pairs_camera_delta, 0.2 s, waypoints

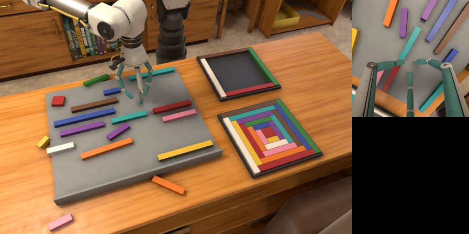R -124 -69 959, 0 70 72, -33 -67 66, 37, tips 0 -25 200, 22 12 200, -22 12 199. Base. Camera 776, 4 -63 -78

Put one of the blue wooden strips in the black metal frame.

position x=-70 y=+13 z=-13 rotation rx=+2.3 ry=-0.7 rz=+0.7 thumb thumb_x=+0 thumb_y=+0 thumb_z=-1 index index_x=+0 index_y=+0 index_z=+0 middle middle_x=+0 middle_y=+0 middle_z=+0 | base forward=+0 left=+0 turn_left=+0.0
